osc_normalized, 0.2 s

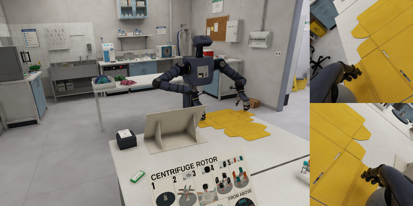R 422 -213 50, -11 6 -99, 99 1 -11, 93, tips 14 -7 124, 21 101 125, 4 101 126, -13 102 122, -27 98 106. L 419 224 49, -10 -7 -99, -99 0 10, 93, tips 15 7 124, 21 -101 125, 4 -101 125, -12 -102 122, -28 -101 104. Base. Camera 1720 -1070 726, -89 31 -34, 34 94 -5

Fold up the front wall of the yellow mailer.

[0.002, 0.000, 0.004, 0.000, 0.000, 0.000, -0.93, 0.000, 0.000, 0.000, 0.000, 0.000, 0.000, 0.000, 0.000, 0.000, 0.000, 0.000, 0.000, 0.000, 0.000, 0.000, 0.000, 0.000, 0.000, 0.000, 0.000, 0.000, -0.95, 0.000, 0.000, 0.000, 0.000, 0.000, 0.000, 0.000, 0.000, 0.000, 0.000, 0.000, 0.000, 0.000, 0.000, 0.000, -0.252, 0.000, 0.000]
